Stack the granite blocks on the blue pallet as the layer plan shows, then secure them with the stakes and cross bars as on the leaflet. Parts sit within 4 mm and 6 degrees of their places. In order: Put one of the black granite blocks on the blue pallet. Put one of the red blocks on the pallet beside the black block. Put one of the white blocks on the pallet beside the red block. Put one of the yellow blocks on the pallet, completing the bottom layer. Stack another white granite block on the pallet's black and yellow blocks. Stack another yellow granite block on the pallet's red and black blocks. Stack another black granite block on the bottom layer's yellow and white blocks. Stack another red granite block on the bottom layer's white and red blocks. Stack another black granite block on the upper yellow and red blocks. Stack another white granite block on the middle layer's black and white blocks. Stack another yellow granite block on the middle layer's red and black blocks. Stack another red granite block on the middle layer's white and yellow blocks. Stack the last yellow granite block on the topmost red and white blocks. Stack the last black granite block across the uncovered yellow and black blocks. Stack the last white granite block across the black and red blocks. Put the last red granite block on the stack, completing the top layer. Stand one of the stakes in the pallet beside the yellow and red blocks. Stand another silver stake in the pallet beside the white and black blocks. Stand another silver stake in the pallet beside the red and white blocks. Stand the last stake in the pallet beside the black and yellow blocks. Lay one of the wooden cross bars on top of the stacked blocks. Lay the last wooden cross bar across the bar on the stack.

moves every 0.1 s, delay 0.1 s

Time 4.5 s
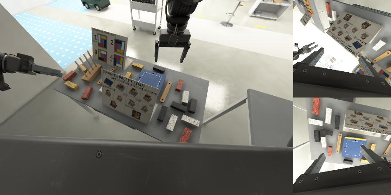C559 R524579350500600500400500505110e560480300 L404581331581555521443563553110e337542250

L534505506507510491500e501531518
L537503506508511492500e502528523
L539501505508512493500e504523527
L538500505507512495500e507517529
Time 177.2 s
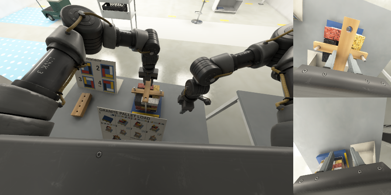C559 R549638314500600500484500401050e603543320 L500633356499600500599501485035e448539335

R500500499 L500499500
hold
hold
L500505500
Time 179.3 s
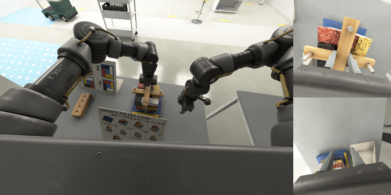C559 R549638313500600500484500401050e604543320 L500646357500600500599500484042e449549335

hold
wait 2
L500496499
L500490499
L494481497
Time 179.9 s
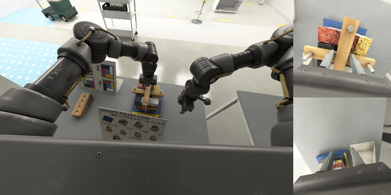C559 R549638313500600500484500401050e603543320 L500645356500600500599500484050e449547335

L485474493
L474471488
L463474482e459474501
L454482478e450481500
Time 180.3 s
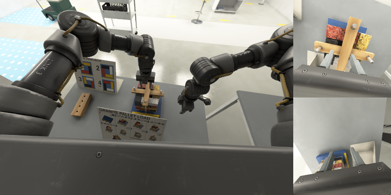C559 R549638313500600500484500401050e603543320 L492634353500600500599500484050e436538336

L450492476e447491498
L449500476e449496495
L449504476e451499492
L449504476500500501500e450501490
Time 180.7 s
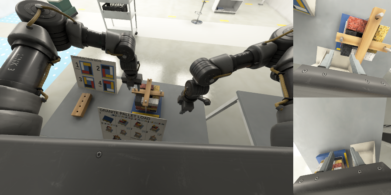C559 R550638313500600500484500401050e604543320 L471631343501600500599499484050e414535334

L449505475e451503488
L451505476e455503486
L454505477e457503484
L463505482
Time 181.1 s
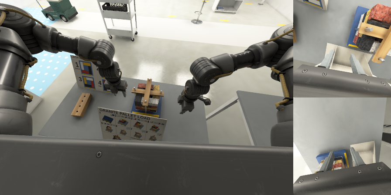C559 R549639314500600500484500401050e604543320 L450634334500600501599500484050e394537329

L474504487
R501500500 L486502493
hold
hold
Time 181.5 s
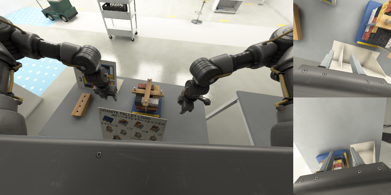C559 R550639313500600500484500401050e604543320 L440635329500600500599500484050e387538325

hold
hold
hold
hold
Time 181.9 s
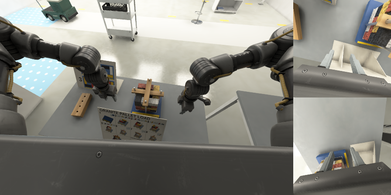C559 R549639313500600500484500401050e604543320 L440635329500600500599500484050e387538325

hold
hold
hold
hold
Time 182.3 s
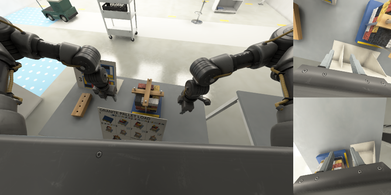C559 R549639313500600500484500401050e604543320 L440635329500600500599500484050e387538325

hold
hold
hold
hold
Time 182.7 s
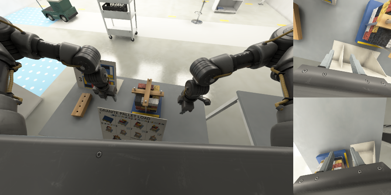C559 R550639313500600500484500401050e604543320 L440635329500600500599500484050e387538325

done
